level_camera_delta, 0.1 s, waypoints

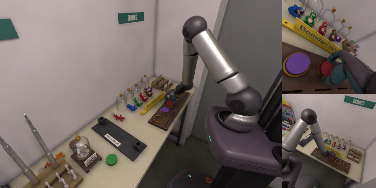R 222 613 844, 9 99 7, -60 0 80, 52, tips 15 12 125, 23 79 125, 6 79 125, -10 41 58, -21 41 52. Base. Camera 1499, 0 54 84, 100 0 0

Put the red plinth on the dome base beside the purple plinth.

R500499499499501499509t501496500i500506500m500506500r499499501l501499501 B499500500
